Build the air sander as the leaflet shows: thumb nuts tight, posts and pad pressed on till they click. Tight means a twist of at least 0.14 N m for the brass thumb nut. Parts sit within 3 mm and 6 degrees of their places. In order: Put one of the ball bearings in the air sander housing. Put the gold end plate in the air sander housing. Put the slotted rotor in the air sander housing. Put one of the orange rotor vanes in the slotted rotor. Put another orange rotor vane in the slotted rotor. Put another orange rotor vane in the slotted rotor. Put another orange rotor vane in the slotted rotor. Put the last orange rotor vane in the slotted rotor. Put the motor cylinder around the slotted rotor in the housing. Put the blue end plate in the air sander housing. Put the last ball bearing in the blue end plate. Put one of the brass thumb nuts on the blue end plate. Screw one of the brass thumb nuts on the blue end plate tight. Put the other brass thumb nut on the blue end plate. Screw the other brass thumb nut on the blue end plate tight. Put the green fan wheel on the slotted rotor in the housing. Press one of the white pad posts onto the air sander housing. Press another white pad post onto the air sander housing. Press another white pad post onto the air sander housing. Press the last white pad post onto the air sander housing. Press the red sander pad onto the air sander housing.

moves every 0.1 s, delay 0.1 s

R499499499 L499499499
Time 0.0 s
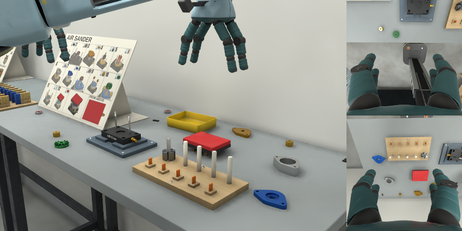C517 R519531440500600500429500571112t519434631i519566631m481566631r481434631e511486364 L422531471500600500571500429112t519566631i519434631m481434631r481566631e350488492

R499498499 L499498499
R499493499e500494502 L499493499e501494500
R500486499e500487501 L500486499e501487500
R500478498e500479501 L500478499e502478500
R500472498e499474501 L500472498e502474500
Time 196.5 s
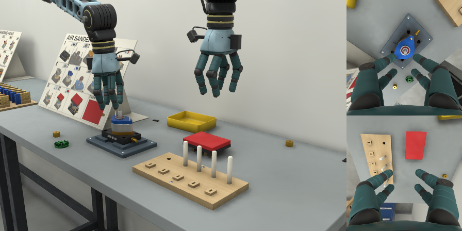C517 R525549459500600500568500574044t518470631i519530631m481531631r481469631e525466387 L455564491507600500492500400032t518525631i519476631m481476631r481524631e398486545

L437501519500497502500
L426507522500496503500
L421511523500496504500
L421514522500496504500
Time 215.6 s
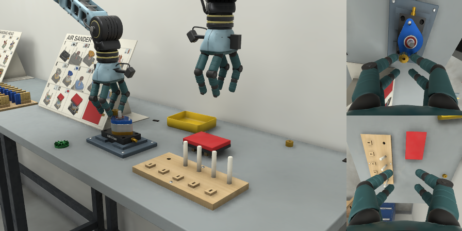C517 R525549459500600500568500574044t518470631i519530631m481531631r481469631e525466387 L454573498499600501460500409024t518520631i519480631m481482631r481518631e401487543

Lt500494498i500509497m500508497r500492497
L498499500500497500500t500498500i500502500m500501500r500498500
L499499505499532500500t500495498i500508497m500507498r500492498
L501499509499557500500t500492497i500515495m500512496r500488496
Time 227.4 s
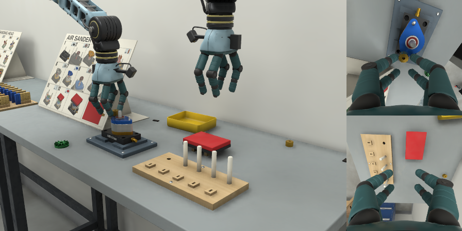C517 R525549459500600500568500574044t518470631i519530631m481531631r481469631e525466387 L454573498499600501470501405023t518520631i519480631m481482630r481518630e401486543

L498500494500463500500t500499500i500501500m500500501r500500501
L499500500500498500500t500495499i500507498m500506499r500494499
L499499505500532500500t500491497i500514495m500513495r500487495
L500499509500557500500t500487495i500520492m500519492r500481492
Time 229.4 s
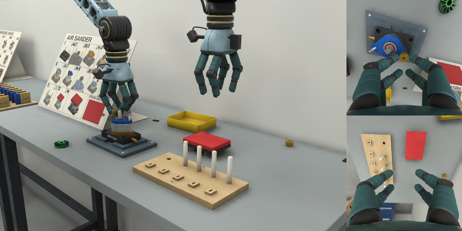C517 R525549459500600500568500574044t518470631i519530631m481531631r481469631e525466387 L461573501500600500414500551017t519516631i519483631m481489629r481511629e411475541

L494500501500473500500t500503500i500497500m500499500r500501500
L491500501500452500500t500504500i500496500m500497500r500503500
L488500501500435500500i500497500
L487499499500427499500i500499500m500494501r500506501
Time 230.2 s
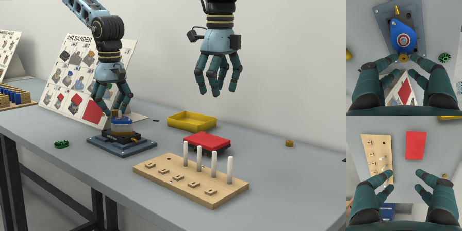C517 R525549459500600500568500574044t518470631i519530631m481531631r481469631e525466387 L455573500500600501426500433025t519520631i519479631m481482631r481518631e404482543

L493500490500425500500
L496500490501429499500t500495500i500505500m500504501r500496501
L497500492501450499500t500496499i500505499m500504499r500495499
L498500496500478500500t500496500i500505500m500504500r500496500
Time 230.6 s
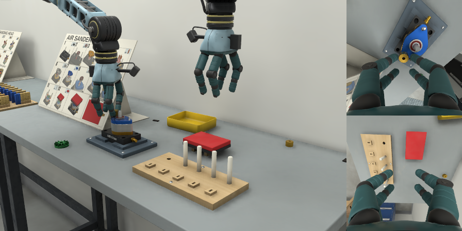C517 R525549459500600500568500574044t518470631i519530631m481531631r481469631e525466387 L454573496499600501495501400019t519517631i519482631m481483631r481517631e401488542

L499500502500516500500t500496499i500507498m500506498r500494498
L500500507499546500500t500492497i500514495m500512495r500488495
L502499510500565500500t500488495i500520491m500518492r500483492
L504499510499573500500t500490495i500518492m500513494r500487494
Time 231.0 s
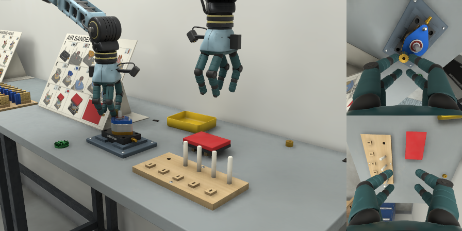C517 R525549459500600500568500574044t518470631i519530631m481531631r481469631e525466387 L454573498499600501463500407015t519515630i519483631m481493627r481507627e402486543

L506499509500575500500t500489496i500519493m500508497r500492497
L508499507499576500500t500490497i500517494m500506498r500494498
L509499505499576500500i500518493m500507497r500493497
L510499503499576500500i500517493m500506497r500494497
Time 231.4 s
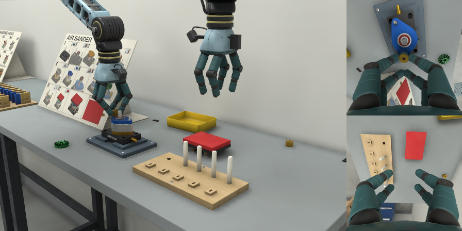C517 R525549459500600500568500574044t518470631i519530631m481531631r481469631e525466387 L457573501500600500406500467014t519514630i519484631m481494627r481506627e406480543

L511499500500576500500t500493497i500514495m500503499r500497499
L510499498500571500500t500495498i500509497m500501500r500499500
L507499498500550500500t500498499i500503499
L502499499500522500500t500501500i500499500m500499500r500501500
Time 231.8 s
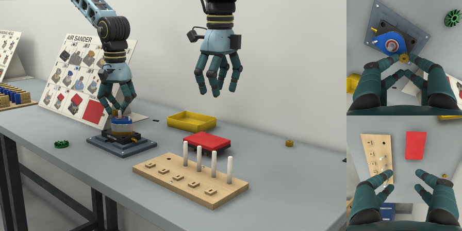C517 R525549459500600500568500574044t518470631i519530631m481531631r481469631e525466387 L460573501500600500410500543015t519515631i519484631m481493628r481507628e411476542

L496499501500484500500t500503500i500497500m500497500r500503500
L491499502500454500500t500503500i500495500m500496500r500504500
L488500501500435500500
L487500499501427499500i500498500m500495501r500505501
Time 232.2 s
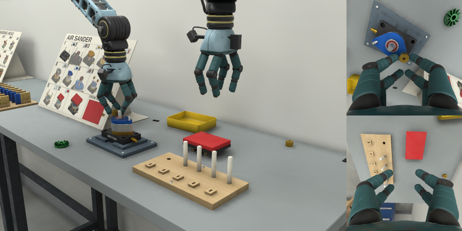C517 R525549459500600500568500574044t518470631i519530631m481531631r481469631e525466387 L459573501500600500401500512023t519519631i519480631m481490628r481510628e409477542

L487500497501425500500t500501500i500501500m500493502r500506502
L488499495501424499500t500501500i500501500m500493502r500507502
L489500493501424499500m500494502r500506502
L490500490501424499500m500495501r500505501
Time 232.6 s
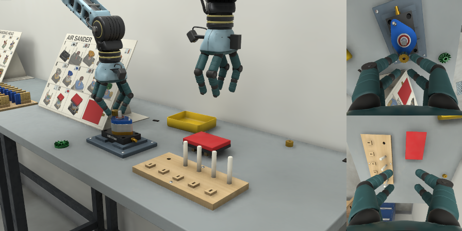C517 R525549459500600500568500574044t518470631i519530631m481531631r481469631e525466387 L455573500500600501426500433023t519520631i519480631m481483630r481517630e404482543

L493500489500425500500m500497501r500503501e492517497
L496500489500429500500t500496500i500505500m500503501r500497501
L497500492500450500500
L498500496500478500500t499500500i500501500m500501500r500499500
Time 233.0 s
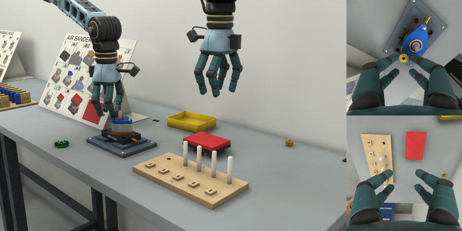C517 R525549459500600500568500574044t518470631i519530631m481531631r481469631e525466387 L454573496499600501495500400019t519517631i519482631m481483631r481517631e401488542

L499499502500516499500t500497499i500506498m500505498r500495498
L500499507500546499500t500493497i500513495m500511495r500489495
L502499510500565500500t500488495i500520491m500518492r500482492
L504499510500573500500t500490496i500519492
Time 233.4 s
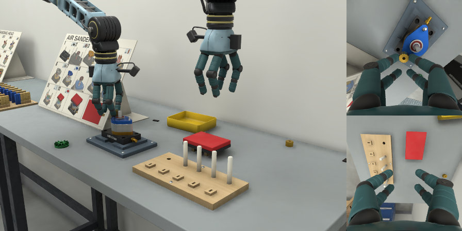C517 R525549459500600500568500574044t518470631i519530631m481531631r481469631e525466387 L454573498500600501463501407015t519515630i519484631m481492627r481507627e402485543

L506499509499575500500t500489496i500520492m500510496r500490496
L508499507499576500500
L509499505499576500500
L510499503500576500500
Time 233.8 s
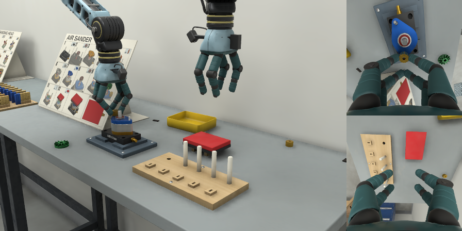C517 R525549459500600500568500574044t518470631i519530631m481531631r481469631e525466387 L457573501500600500406500467014t519514630i519484631m481494627r481506627e406480543

L511499500500576500500
L510499498500572500500
L507499498500552500500t500490497i500518493m500507497r500493497
L503499498500529500500t500491497i500517493
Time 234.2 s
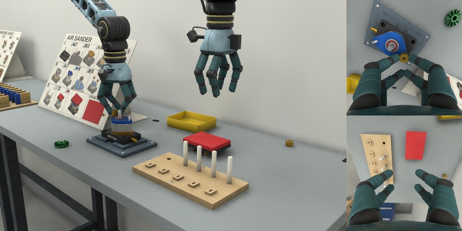C517 R525549459500600500568500574044t518470631i519530631m481531631r481469631e525466387 L460573501500600500410500544014t519515630i519485631m481494627r481506627e411476541

Li500516493m500506497r500494497
Lt500491497i500514494m500505498r500495498
Lt500492498i500513495m500503499r500497499
Lt500493498i500512496m500502499r500498499
L498499500500499500500t500496499i500506498m500501499r500499499
L498499501500497500500t500500499i500501500m500501500r500499500
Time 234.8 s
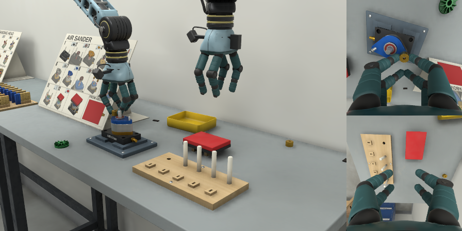C517 R525549459500600500568500574044t518470631i519530631m481531631r481469631e525466387 L461573501500600500415500552015t519515631i519484631m481493628r481507628e411475541

L496499501500484500500t500502500i500498500m500498500r500502500
L493500502500462500500t500504500i500497500m500496500r500504500
L489500502500442500500m500497500r500503500
L487500501500430499500t500502500
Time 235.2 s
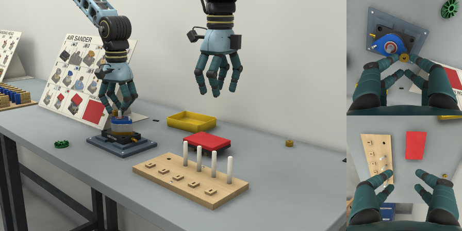C517 R525549459500600500568500574044t518470631i519530631m481531631r481469631e525466387 L460573501500600500405500531020t519518631i519482631m481491628r481509628e409477542

L487499498501426499500m500495501r500505501
L487500496501424500500i500499500m500493502r500507502
L488500493501424500500m500492502r500508502
L490500491500424500500m500494502r500506502
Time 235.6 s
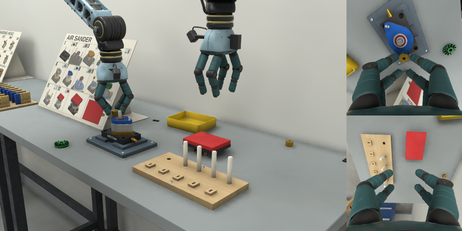C517 R525549459500600500568500574044t518470631i519530631m481531631r481469631e525466387 L456573500500600500413500450023t519519631i519481631m481486629r481514629e405481543

L492500490501425499500m500496502r500504502
L494500489501425499500t500501501m500497501r500503501
L496500490501438500500t500496501i500505500m500503501r500497501
Lm500504500r500496500
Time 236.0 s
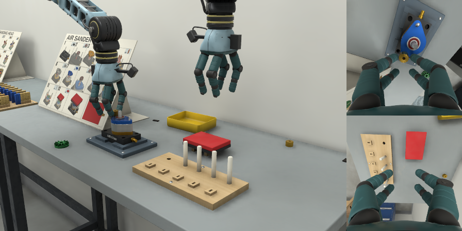C517 R525549459500600500568500574044t518470631i519530631m481531631r481469631e525466387 L454573497499600501479501402023t519520631i519480631m481481631r481519631e401488543

L499499499500497500500t500498499i500504499m500504499r500497499
L500500505500532499500t500495498i500510497m500509497r500491497e505488503
L501500509499557500500t500498499i500503499m500501500r500499500
L503499510499570500500t500497499i500507498m500503499r500496499
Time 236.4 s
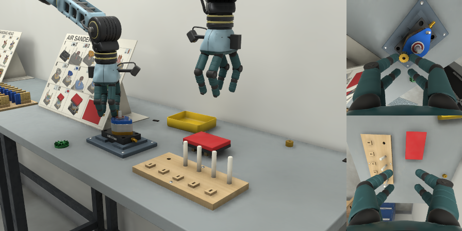C517 R525549459500600500568500574044t518470631i519530631m481531631r481469631e525466387 L454573497499600501481501402016t519516631i519484631m481487630r481513630e402486543

L505499510499575500500t500492498i500513495m500508497r500492497
L507499508499576500500t500488495i500520491m500515493r500485493
L509499507500576500500
L510499504500575500500t500490496i500517493m500507497r500493497
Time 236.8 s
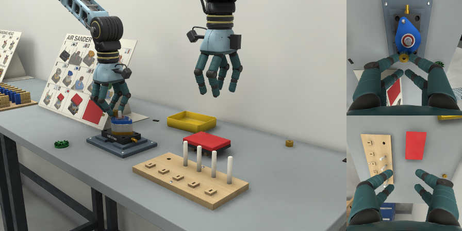C517 R525549459500600500568500574044t518470631i519530631m481531631r481469631e525466387 L456573500500600500415500448014t519515630i519484631m481494627r481506627e406480543

L511499502500575500500t500492498i500514495m500504499r500497499
L511499499499576500500t500493498m500503499
L509499498499562500500t500496499i500507498m500502500r500498500
Lt500500499i500500499m500500499r500499500
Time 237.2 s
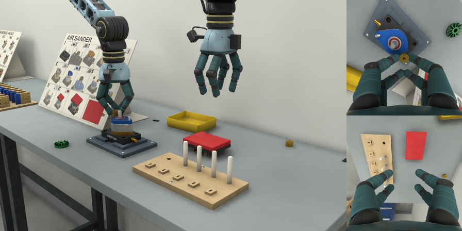C517 R525549459500600500568500574044t518470631i519530631m481531631r481469631e525466387 L460574501500600500404500529015t519515631i519484631m481494628r481507628e411476542

L499499500500502500500t500502500i500498500m500498500r500502500
L493499502501468500500t500503500i500496500m500496500r500503500
L489499502501443500500t500502500m500497500
L487499501501430500500i500498500
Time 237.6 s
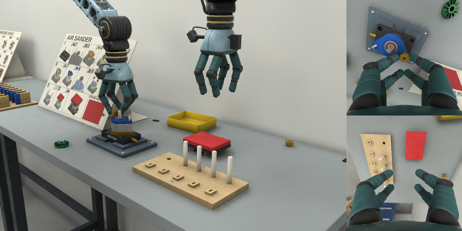C517 R525549459500600500568500574044t518470631i519530631m481531631r481469631e525466387 L460573501500600500405500530020t519518631i519482631m481491628r481509628e410476542

L487500498501426499500m500494501r500506501
L487500496501425499500t500501500m500492502r500508502
L488500493500425499500m500492502r500508502
L490500491500424499500m500494502r500506502
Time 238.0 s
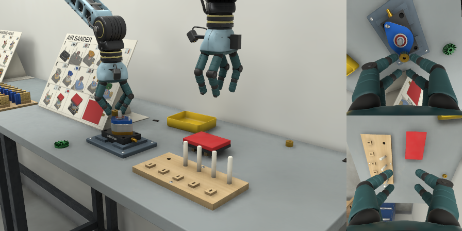C517 R525549459500600500568500574044t518470631i519530631m481531631r481469631e525466387 L456573501500600501413500451023t519519631i519480631m481485629r481514629e405481543

L492500489500424500500t500501500r500504501
L494500489501424500500r500503501
L496500490501438500500t500496501i500505500m500503501r500497501
Lt500496500
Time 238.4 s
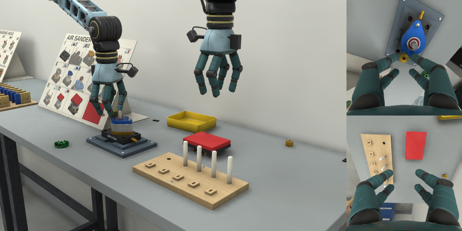C517 R525549459500600500568500574044t518470631i519530631m481531631r481469631e525466387 L454573497499600501480500402023t519520631i519480631m481481631r481519631e402487543

L499499499500498500500t500498500i500502500m500501500r500498500
L500499505499533500500t500498499i500506498m500505498r500495498
L501499509499557500500t500494498i500511496m500510496r500490496
L503500510499570500500t500494497i500512495m500510496r500490496
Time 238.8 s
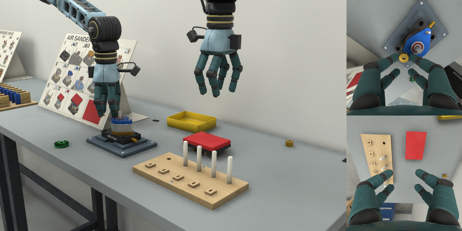C517 R525549459500600500568500574044t518470631i519530631m481531631r481469631e525466387 L454573497499600501481501402017t519517631i519483631m481485630r481515631e402486543

L505500510499574500500t500493497i500513495m500509496r500491496e512479502
L507499508500575500500t500493497i500514494m500507497r500493497
L509499506500576500500t500492497i500516493m500507497r500493497
L510499504500576500500t500490496i500517492m500507496r500492496
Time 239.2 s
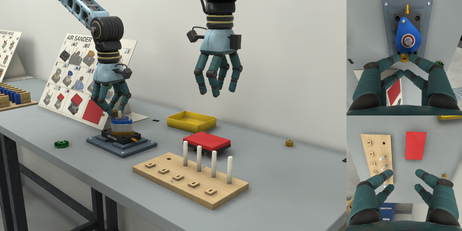C517 R525549459500600500568500574044t518470631i519530631m481531631r481469631e525466387 L456573500500600501415500447014t519515630i519485630m481493627r481506627e406480543

L510499502499576500500i500517493m500507497
L510499499499576500500t500489496i500518492m500509496r500491496
L508499498499563500500m500508497
L505499498500540500500
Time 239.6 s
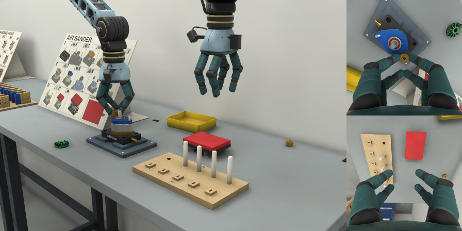C517 R525549459500600500568500574044t518470631i519530631m481531631r481469631e525466387 L460574501500600500404500529014t519515630i519485630m481494627r481506627e411476542

hold
hold
hold
hold
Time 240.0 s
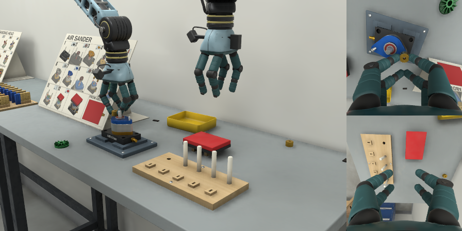C517 R525549459500600500568500574044t518470631i519530631m481531631r481469631e525466387 L461574501500600500414500552014t519515630i519485630m481494627r481506627e412475541

L498499501500498500500t500492497i500514495m500506497r500494497
L497498501500493500500t500497499i500505498m500502499r500498499
L494498502500473500500t500501500i500499500m500499500r500501500
L491499502500452500500t500503500i500497500m500497500r500503500
L488499502500435500500t500503500m500497500
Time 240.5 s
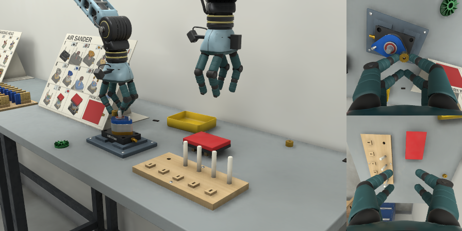C517 R525549459500600500568500574044t518470631i519530631m481531631r481469631e525466387 L460573501500600500408500538017t519517630i519483631m481493628r481507628e410476542

L486500499500427499500
L487500497501425499500t500499500m500496501r500504501
L487500494501424499500t500500501i500499500m500493502r500508502
L489500493501424500500m500493502
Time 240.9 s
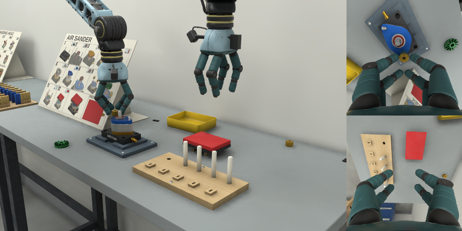C517 R525549459500600500568500574044t518470631i519530631m481531631r481469631e525466387 L456573501500600500408500460020t519518630i519481631m481489628r481510628e405480543

L491499490500424500500t500502500m500493502r500507502
L493500489500425500500t500502500i500499500m500495502r500505502
L496500489500429499500t500496501i500504501m500501502r500500502
L497500492501450499500t500497500i500504499m500502500r500498500
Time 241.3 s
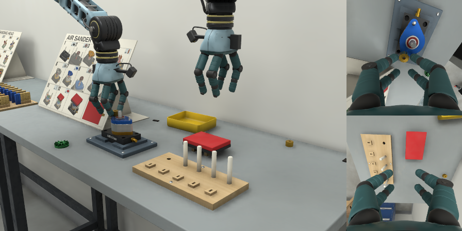C517 R525549459500600500568500574044t518470631i519530631m481531631r481469631e525466387 L454573498499600500470500405023t519520631i519481631m481482630r481518630e402486543

L498500497501478500500t500496500i500504500m500503500r500497500
L499500502500516500500t500496498i500506498m500505498r500495498
L500499507500546500500t500492497i500512496m500511496r500489496
L502499510499565500500t500491496i500515494m500513495r500487495
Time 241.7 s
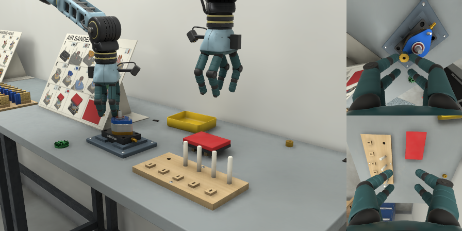C517 R525549459500600500568500574044t518470631i519530631m481531631r481469631e525466387 L454573497499600501489501401016t519516631i519483631m481486630r481514630e402487543

L504499511499573500500t500491496i500516493m500512495r500488495
L506499509499575500500t500490496i500518492m500509496r500491496
L508499508500576500500e515480499
L509499505500576500500t500489496
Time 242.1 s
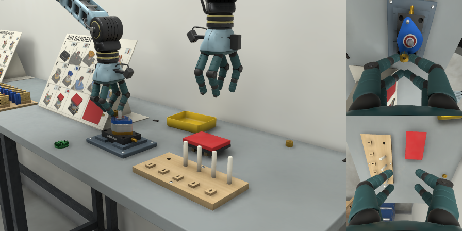C517 R525549459500600500568500574044t518470631i519530631m481531631r481469631e525466387 L455573500500600500421500439014t519515630i519485630m481494627r481506627e405481543

L510499503500576500500
L511499501499575500500
L510499499499571500500t500492497i500513495m500505498r500495498
L507499498499550500500t500497499i500504498m500502499r500498499
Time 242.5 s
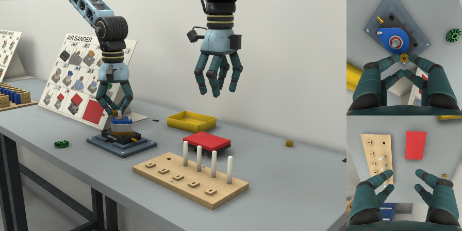C517 R525549459500600500568500574044t518470631i519530631m481531631r481469631e525466387 L459574501500600500402500519014t519515630i519485630m481494627r481506627e410476542

L502498499500523500500t500501500i500499500m500499500r500501500
L497499501500489500500t500503500i500497500m500497500r500503500
L493499502501464500500t500503500i500497500m500497500r500503500
L490499502501449500500
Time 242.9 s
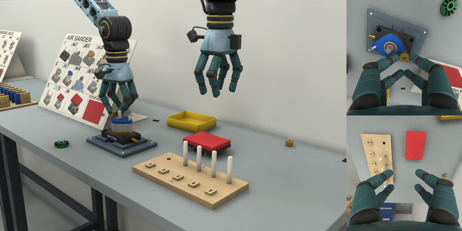C517 R525549459500600500568500574044t518470631i519530631m481531631r481469631e525466387 L460573501500600499409500541019t519517630i519482630m481492627r481508627e411475542

L488500501501443500500i500499500
L489500499500441499500m500494502r500506502
L489500497500440499500t499501501m500492503r500508503
L490500495500440499500i500499501m500492503r500509503
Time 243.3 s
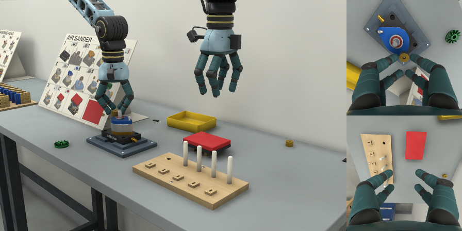C517 R525549459500600500568500574044t518470631i519530631m481531631r481469631e525466387 L457573501500600500402500479022t519519630i519481630m481488628r481512628e407479543

L491499495500444500500t499496500i500504500m500498502r500502502
L494500496500461500500t500496500
L496500498500484500500t500498499i500502499m500501500r500499500
L500500502500514500500t500495498i500508497m500508497r500492497
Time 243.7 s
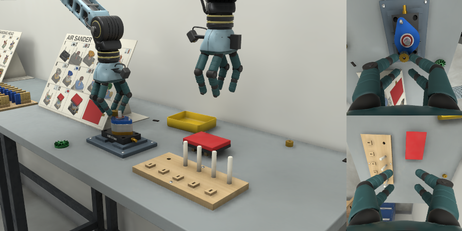C517 R525549459500600500568500574044t518470631i519530631m481531631r481469631e525466387 L455573500500600500429500430017t518517631i519483631m481484631r481516631e404482544

L503500504500537500500t500490496i500515494m500515494r500486494
L506499505500551500500t500488496i500519493m500517493r500483493
L507499504500557500500r500488495
L508499502500559500500t500489496i500518493m500509496r500491496
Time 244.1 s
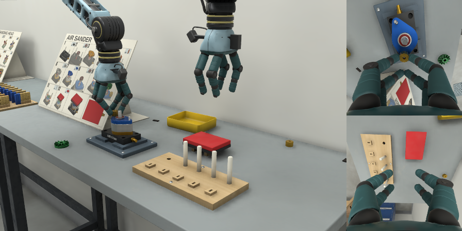C517 R525549459500600500568500574044t518470631i519530631m481531631r481469631e525466387 L456573501500600500408500461014t518515630i519484630m481494627r481506627e406479543

L508499501500560500500
L508499499499560500500i500517493m500508497r500492497
L508499498499556500500t500490496i500516493m500507497r500493497
L505499498500541500500t500491497i500516494m500506498r500494498
